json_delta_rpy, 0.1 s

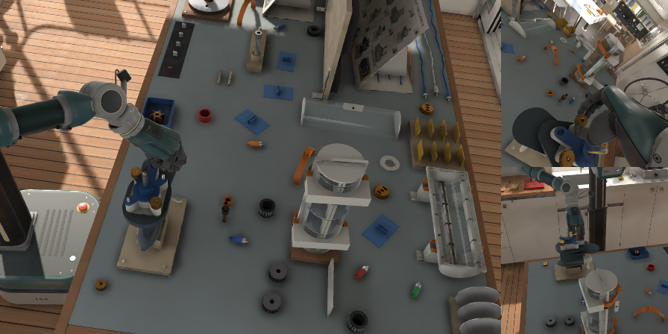R 506 -321 256, 1 -1 -100, 100 -6 1, 17, tips 15 29 124, 24 61 125, 6 61 125, -10 43 56, -22 42 51. Camera 596 -1042 1163, 9 62 -78, 100 -3 9

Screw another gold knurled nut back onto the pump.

{"arm": {"position": {"x": -0.4, "y": -2.4, "z": -2.6}, "grip": 0.02}}
